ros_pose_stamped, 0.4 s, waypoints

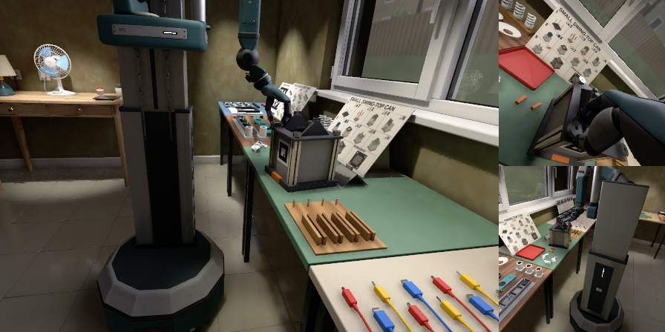R 110 454 903, 3 0 -100, 9 100 1, 13, tips 9 32 123, 25 62 125, 6 56 123. Base. Camera 1024 240 1095, -92 12 -36, 11 99 5
pose: {position: {x: 0.1104, y: 0.4540, z: 0.9029}, orientation: {x: 0.046, y: 0.999, z: 0.002, w: 0.017}}
gripper: {position: 0.0127}
thumb: {thumb_x: 0.0093, thumb_y: 0.0317, thumb_z: 0.1229}
index: {index_x: 0.0250, index_y: 0.0624, index_z: 0.1251}
middle: {middle_x: 0.0063, middle_y: 0.0563, middle_z: 0.1228}
base: {forward: 0.0000, left: 0.0000, turn_left: 0.000}

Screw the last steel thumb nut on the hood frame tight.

pose: {position: {x: 0.1113, y: 0.4533, z: 0.9021}, orientation: {x: 0.273, y: 0.950, z: 0.043, w: -0.145}}
gripper: {position: 0.0000}
thumb: {thumb_x: 0.0213, thumb_y: 0.0391, thumb_z: 0.1216}
index: {index_x: 0.0227, index_y: 0.0570, index_z: 0.1231}
middle: {middle_x: 0.0064, middle_y: 0.0573, middle_z: 0.1231}
base: {forward: 0.0001, left: 0.0000, turn_left: 0.000}
